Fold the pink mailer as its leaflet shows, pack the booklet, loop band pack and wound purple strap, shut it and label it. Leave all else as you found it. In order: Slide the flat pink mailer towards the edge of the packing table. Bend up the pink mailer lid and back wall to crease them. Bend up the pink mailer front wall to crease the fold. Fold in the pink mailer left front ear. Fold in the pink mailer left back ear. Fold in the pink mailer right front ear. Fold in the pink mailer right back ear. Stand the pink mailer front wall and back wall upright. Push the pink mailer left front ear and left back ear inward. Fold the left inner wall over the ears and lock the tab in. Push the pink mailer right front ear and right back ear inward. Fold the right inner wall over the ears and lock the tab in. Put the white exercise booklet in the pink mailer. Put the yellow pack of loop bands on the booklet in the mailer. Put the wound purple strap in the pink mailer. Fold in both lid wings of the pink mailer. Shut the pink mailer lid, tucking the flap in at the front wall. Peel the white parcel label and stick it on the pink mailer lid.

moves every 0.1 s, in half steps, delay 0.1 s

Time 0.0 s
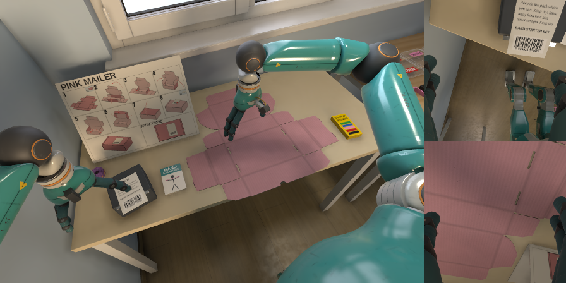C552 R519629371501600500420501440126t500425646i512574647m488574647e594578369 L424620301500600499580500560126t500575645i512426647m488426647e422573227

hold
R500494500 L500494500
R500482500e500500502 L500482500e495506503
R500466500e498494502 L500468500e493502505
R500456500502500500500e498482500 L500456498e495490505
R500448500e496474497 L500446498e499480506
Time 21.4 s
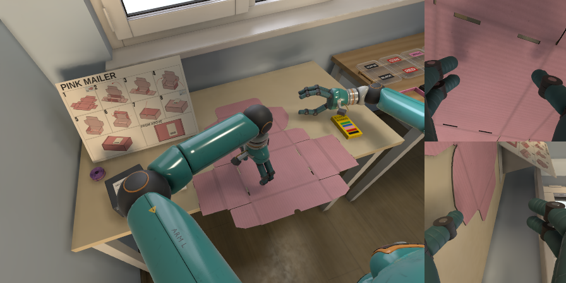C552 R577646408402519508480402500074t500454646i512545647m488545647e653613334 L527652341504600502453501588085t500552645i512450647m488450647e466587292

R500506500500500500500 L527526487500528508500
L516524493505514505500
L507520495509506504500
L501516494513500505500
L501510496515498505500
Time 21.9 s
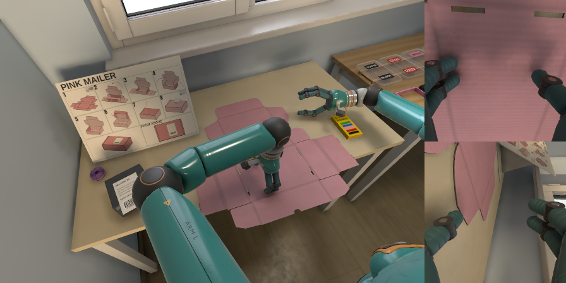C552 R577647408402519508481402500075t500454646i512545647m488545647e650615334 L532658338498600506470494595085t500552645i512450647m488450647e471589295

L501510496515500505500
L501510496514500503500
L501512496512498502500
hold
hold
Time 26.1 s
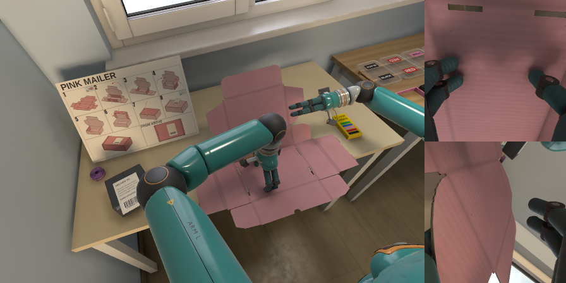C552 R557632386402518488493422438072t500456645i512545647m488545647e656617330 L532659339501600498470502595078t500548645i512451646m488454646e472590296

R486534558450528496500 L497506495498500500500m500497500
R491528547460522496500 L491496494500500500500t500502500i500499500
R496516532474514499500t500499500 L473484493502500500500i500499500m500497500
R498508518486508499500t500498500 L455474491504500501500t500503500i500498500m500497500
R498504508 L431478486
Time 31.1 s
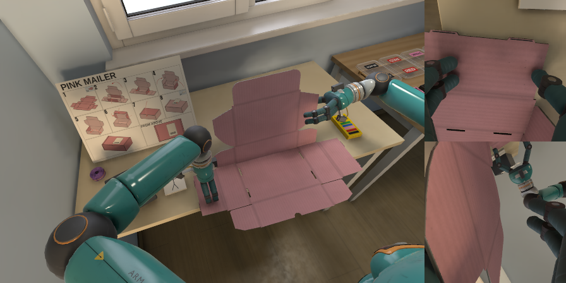C552 R563623376405522476512453412074t500454645i512545647m488545647e663615329 L486659331501600497470503595085t500552646i512450647m488450647e448582271

R549502552476514499500 L507480493508500502500
R569500534487510493500 L525466489508500502500t500500499i500501500m500499499
R578500518493508486500t500496500i500505500m500505500 L547460481510500502500t500497499i500500499m500500499
R569502500494512476500t500495500e566462485 L569470471509500504500t500496499
R551504482493518464500 L587484462511500504500t500496500i500502499
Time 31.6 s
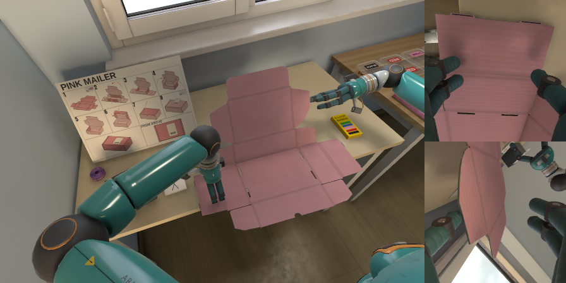C552 R578623386405525483498438421079t500451645i512548647m488548647e666611330 L493652328499600504470496595080t500550646i512452648m488455647e446580269

R530504463489524451500 L601492455512500502500t500497500i500500499m500502500
R512508451487528442500 L605494452514500503500t500488500i500507500m500509500
R493512444486530438500 L609496452513500505500t500498500i500502500m500502500
R479518441486530436500 L607498454513498505500t500502500i500501500m500497500
R463528440486530436500 L596506458513498505500
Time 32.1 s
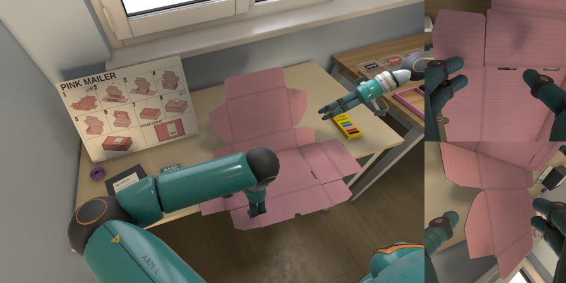C552 R583627375426568499450444434084t500448645i512550647m488550647e683591326 L521649315495599516471483594067t500542646i512456647m488459647e452584278

R449534441484532438500 L581518461515500505500
R440538443485532440500 L561536471521500506500i500499500
R435542446487530440500 L538548483525500507500
R432552452488528447500 L517548497525500507500
R433560458491524455500 L502542513521500506500
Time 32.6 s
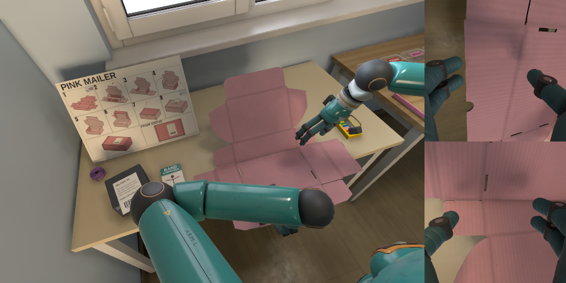C552 R570637360476597503412479458084t500448645i512550647m488550647e662584341 L537657308490593535472464589075t500546646i512455647m488455647e468597291

R441566468492516468500 L494530521515500505500
R453568478494510478500 L493514525511500504500
R470564488496506487500 L494504521
R483554493499504494500 L495500515
R493542496 L496498509
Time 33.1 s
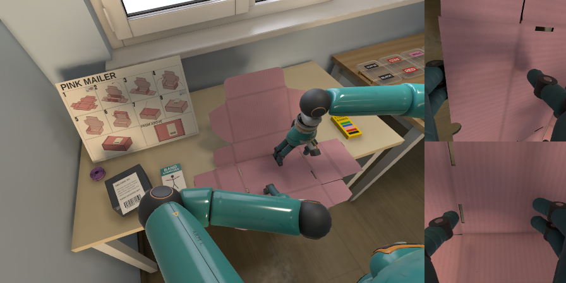C552 R558654353500600500405500470084t500448645i512550647m488550647e634591346 L536662314486588545473453584075t500546646i512455647m488455647e470601291

R498532500e496510497
R500524500
R502520500
R502522500
hold
Ri500502500m500502500
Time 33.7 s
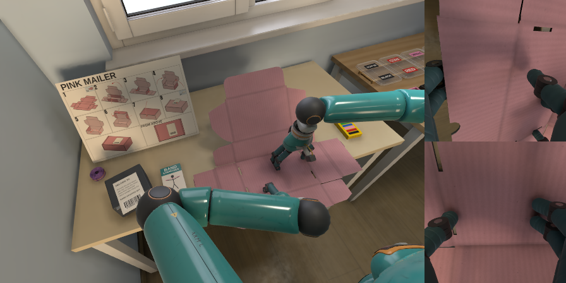C552 R557659353499600500405499470084t500447645i512549646m488549646e632594345 L536662314486588545473453584075t500546646i512455647m488454647e470600290

Rt500501501i500502501
Rt500502501m500503500
Ri500503501
hold
L499502504
Rt500502501
Ri500503501m500502501
L498500502
hold
Rt500503501i500504501 L495488505496502499500
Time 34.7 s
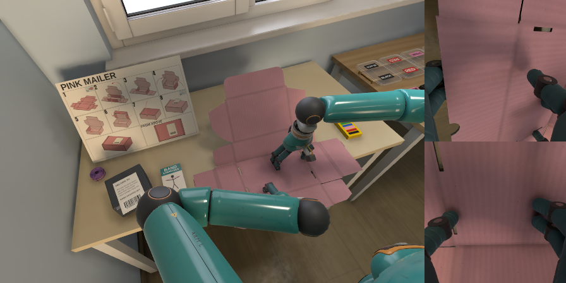C552 R557659353500600500405500470085t500448646i512550647m488551647e632594345 L536662315486588545473453584075t500546646i512455647m488454647e469600290

Rm500501500 L489468512489506496500e480456500
L485452524479508494500
L485444536471506492500m500502500
Rt500502500 L484444550465504491500
Rm500499500 L481452564460502488500
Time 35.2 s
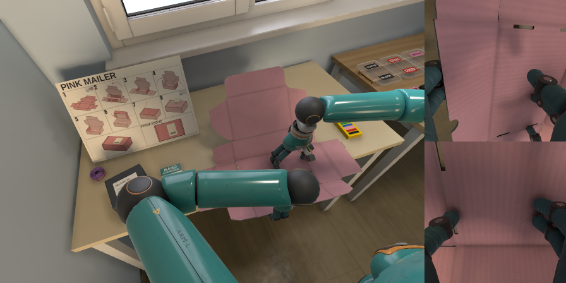C552 R557659353500600500404500471086t500449646i512551647m488552647e632594345 L533652319492595530476469592077t500546646i512453647m488452646e465589290

Ri500501500m500500499 L481468574462500488500i500503499m500504500
Rt500506500i500496500m500496500 L480484578469500490500
Rt500511500i500491500m500492500 L483496574479500492500i500505499m500506500
Rt500513500i500489500m500491500 L486504562487500495500m500507500
Rt500510501i500491501m500493501 L489506545i500506500m500508500
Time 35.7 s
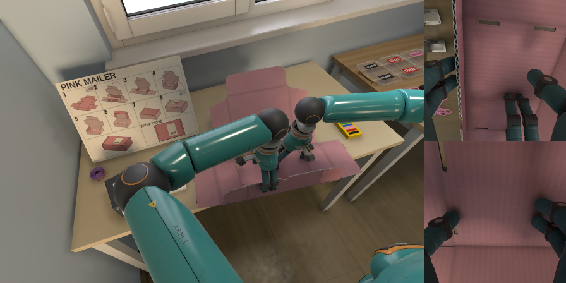C552 R557659353500600501404500471084t500450645i512552646m488550646e631594345 L528648336500600502475498597078t500546646i512452646m488451647e466582293

Rt500506501i500494501m500496501 L495504526498500500500m500509500
Rt500504501i500496501m500498501 L499500506
Rt500502500i500498500m500499500 L505494487i500506500m500509500
Rt500502500 L508482469t500494500i500501500m500501500
Rt500501500i500499500m500501500 L514470452t500490500i500499500m500498500
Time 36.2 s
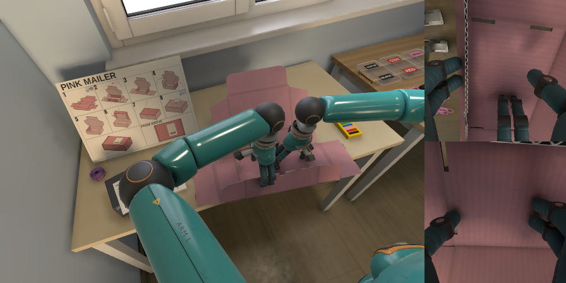C552 R557659353500600501404500471081t500450645i512549646m488548646e632594345 L528647337500600500475500597074t500546646i512456646m488455647e468582294

Ri500500501 L510462441498494498500t500490500
Rt500500501 L500458437497486495500t500489500
Rm500502501 L485460442494474491500t500488500
L470470447491460484500t500492500i500501500e449480447
Rm500502500 L453482450487446481500t500492498i500510500m500510500
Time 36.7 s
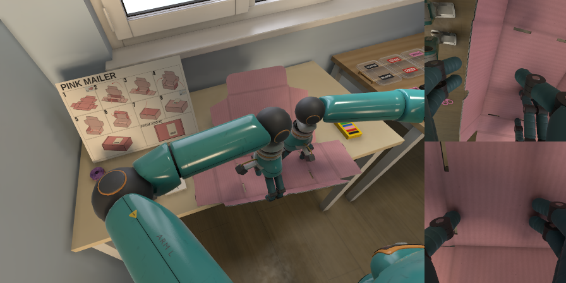C552 R557659353500600501404500471081t500450645i512549646m488548647e632594345 L528637321505600498461504592059t500530646i512454646m488452647e460578288

Rt500499500 L441494448486438479500t500497500i500504501m500503500
L437504449487434475500t500497500i500510500m500510500
Ri500501500 L441510449487432475500i500512500m500512500
L448514453484432476500i500512500m500512500
L455520458484432476500i500512500m500512500
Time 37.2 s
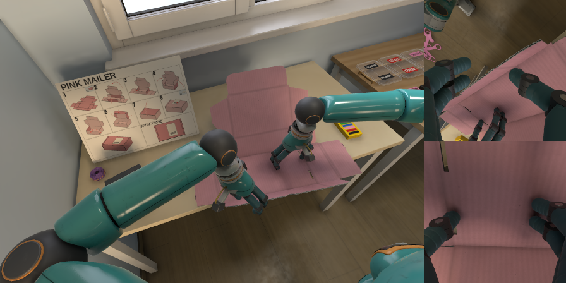C552 R557659353499600501404500471081t500450645i512549646m488548646e632594345 L513636307528596496419526553042t500524645i512467647m488465647e443575262

L463528462487432475500i500505500m500510500
L470534466487434475500i500505500m500505500
L477538471488440479500t500496499i500503499m500503499
L482544476489448482500t500484494i500513496m500511496
L487552483493462486500t500501500i500501500m500502500
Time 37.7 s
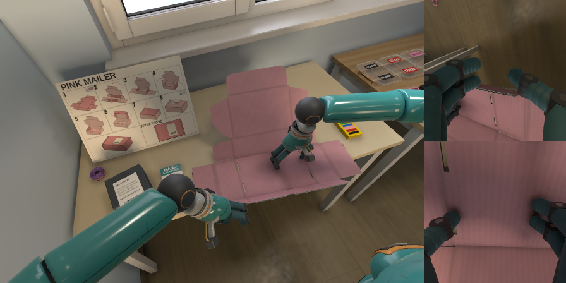C552 R557659353499600501404500471081t500450645i512549646m488548646e632594345 L506644297547588508412547495029t500522645i512477646m488476646e437569237

L492558490496476491500e499508494
L495548495497486495500t500509503e500510502
L498522500
hold
L500500502
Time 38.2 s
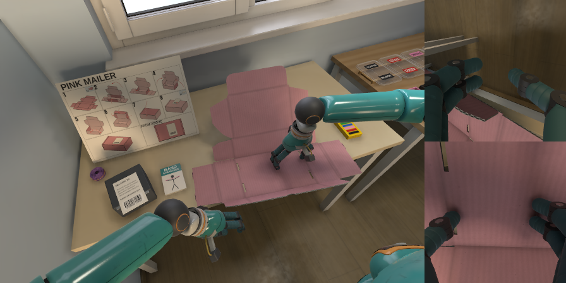C552 R557659353499600501404500471081t500450645i512549646m488548646e632594345 L504655295550585513417552478030t500524645i512477646m488477647e437570233

hold
B500501499
R500522498498496500500 L498502498500498500500 B500502496
R495522495498494500500 L500502492500496500500 B501504492
R491522494498494500500 L498500487500494500500 B501505487
R489522494498492500500 L497500485500494500500 B501507483
R487522493498490500500 L499502484500494500500 B502508481
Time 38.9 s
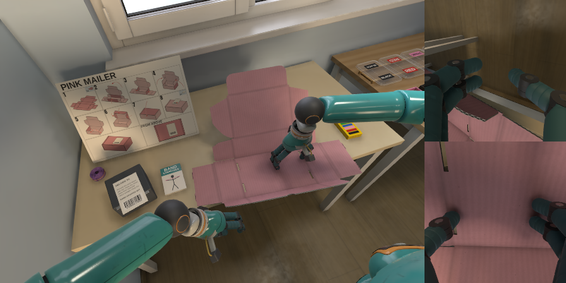C552 R557659353500600500404500471081t500450645i512549646m488548646e631594344 L504655295550586514417552478030t500524645i512477646m488477647e436568235

R487522493498490500500 L500502482498492500500 B502509480
R485522493498490500500 L497502483498492500500 B502508480
R487522493500490500500 L499500484500492500500 B501508481
R489522494500492500500 L499500485500494500500 B501507483
R491522494498492500500 L498502487500494500500 B501506486
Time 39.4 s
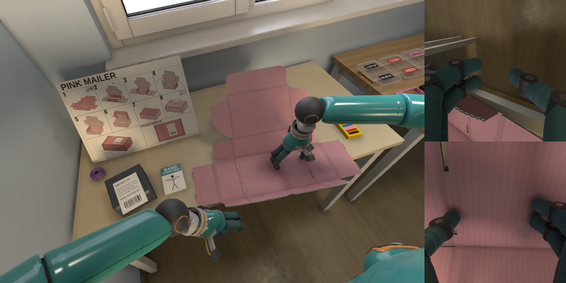C552 R557659353500600500404500471081t500450645i512549646m488548646e631594340 L504655295550586513417552478030t500524645i512477646m488477647e432565241

R495522495498494500500 L500502492500496500500 B501505489
R499522496 L501500496 B501503494
hold
hold
R500502502500500500500
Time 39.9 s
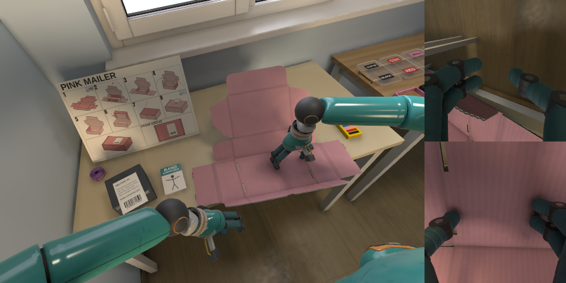C552 R556659353500600501404500471082t500450645i512549646m488548646e630595338 L504655295550586513417552479030t500524645i512477646m488477647e430563244

hold
hold
Rt500499500m500502500
hold
hold
R502508500i500501500
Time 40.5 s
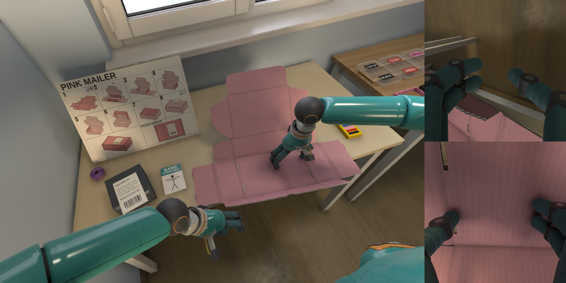C552 R556659353500600501404500471084t500449645i512550646m488551646e630594338 L504655295550586513417552479030t500524645i512477646m488477647e430563244

R502514500t500498500i500501500
R502520500i500501501
R502522500i500502501
R502524500t500499501
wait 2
Ri500504501 L486498542500504500500t500495500i500504500m500505500
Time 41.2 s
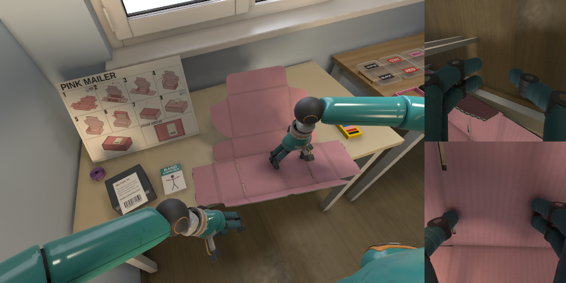C552 R556659353499600501404500471084t500448645i512549646m488550646e630595338 L504655295550586513417552479030t500524645i512477646m488477647e430563244

Rm500500501 L474492580500508500500
R504526501 L483490595498508500500t500495500i500504500m500505500
Ri500505502 L501492590498506500500t500495500i500504500m500505500
Rt500500501 L524496582500504500500i500504500
Ri500506501 L545498572t500497499i500502499m500502499
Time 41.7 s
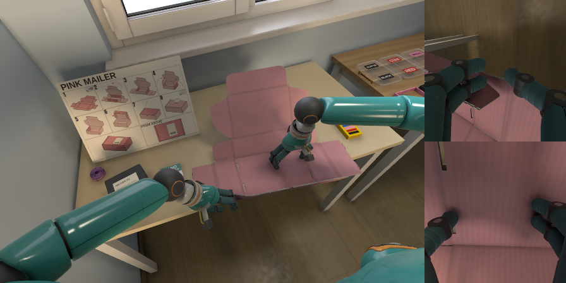C552 R556659353499600501404500471084t500448645i512549646m488550647e630595338 L501653312551585510416552483019t500518645i512482646m488483646e431571253

L559500554t500487495i500510497m500509497
L560502538t500479490i500516494m500515494e519526557
Ri500507500m500500499 L550504524t500481491i500514495m500514495e518520544
L534504515t500510505i500491504m500493503e513514529
L509504506i500487506
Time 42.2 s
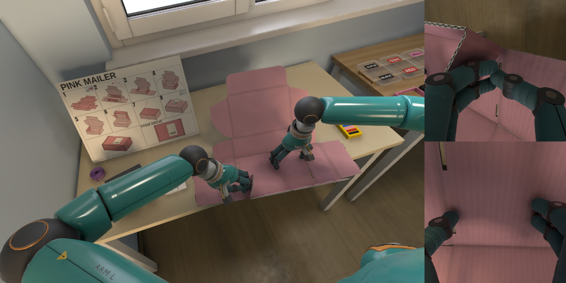C552 R556659353499600501404500470084t500448646i512549647m488550647e630595338 L515653325551586509416552484000t500502639i512496642m488495643e435580269

Ri500508500 L487502504t500512505i500486505
L464500497i500489503
L445500489i500493502
Ri500508500 L427502486500500498500
L418500492501500496500i500501500
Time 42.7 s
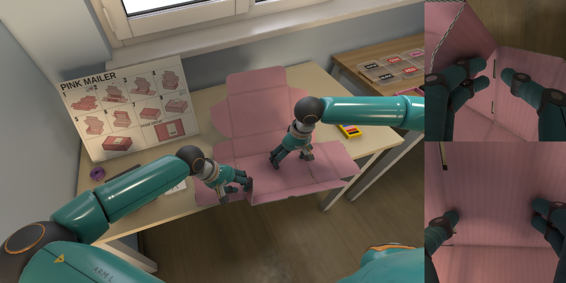C552 R556659353500600501404500471084t500449646i512549647m488550646e630595338 L510653324551586510416552484015t500515645i512481648m488486646e434579265

Rt500500499i500509500 L418500512502500492500i500504499
L424500536500500488500i500505498
L430502566501500484500
L435504589504500482500
Rt500499501 L445506601504500482500i500501500e523552560
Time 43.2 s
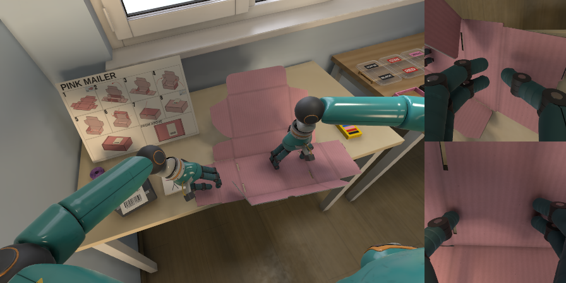C552 R556659354499600500404499470084t500449645i512550646m488550646e630595338 L489652331559580511421560484013t500515645i512484647m488486646e432578259

L454506607504500482500e534552574
Ri500509500 L463510603503500484500e545554582
Rt500499501 L471512596503500486500e555550584
Rt500499501 L479512586502498488500e559538583
L488512571502498492500
